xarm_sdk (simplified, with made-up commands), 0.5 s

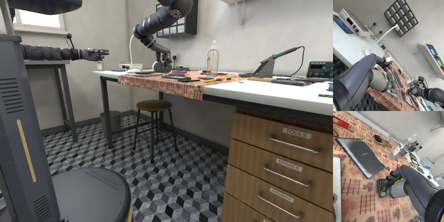R 554 -157 816, 11 -9 -99, 69 -71 14, 0, tips 16 39 124, 23 59 126, 6 50 123, -10 41 57, -22 41 52. L 470 230 905, 29 -96 0, -96 -29 0, 35, tips 15 -22 124, 24 -72 125, 6 -72 125, -10 -40 66, -22 -39 59. Base. Camera -283 -670 856, 82 49 -29, 52 -86 0
right.set_servo_cartesian([553.8, -156.5, 815.8, 172.0, -0.7, 43.9])
right.set_gripper_position(2)
right.move_thumb(15.8, 39.0, 123.7)
right.move_index(23.3, 58.9, 125.6)
right.move_middle(5.6, 49.6, 123.3)
right.move_ring(-9.6, 41.4, 56.7)
right.move_little(-21.8, 41.5, 51.6)
left.set_servo_cartesian([469.6, 229.8, 904.8, -72.5, -89.8, 179.5])
left.set_gripper_position(309)
left.move_thumb(15.4, -22.1, 124.1)
left.move_index(23.6, -72.0, 125.2)
left.move_middle(6.0, -71.9, 125.3)
left.move_ring(-9.7, -39.9, 65.7)
left.move_little(-21.6, -38.5, 59.3)
base.move(0.0, 0.0, 0.0)

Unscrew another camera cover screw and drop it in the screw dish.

right.set_servo_cartesian([552.1, -159.5, 806.7, 172.4, -0.5, 64.8])
right.set_gripper_position(0)
right.move_thumb(16.6, 55.3, 117.5)
right.move_index(21.3, 47.2, 121.1)
right.move_middle(6.3, 49.6, 123.3)
right.move_ring(-10.6, 42.6, 55.6)
right.move_little(-21.6, 41.8, 50.8)
left.set_servo_cartesian([471.3, 229.2, 904.1, -99.6, -89.9, 206.6])
left.set_gripper_position(306)
left.move_thumb(15.6, -22.1, 124.4)
left.move_index(23.6, -71.5, 125.2)
left.move_middle(6.0, -72.0, 125.3)
left.move_ring(-9.8, -39.9, 65.7)
left.move_little(-21.4, -39.0, 58.7)
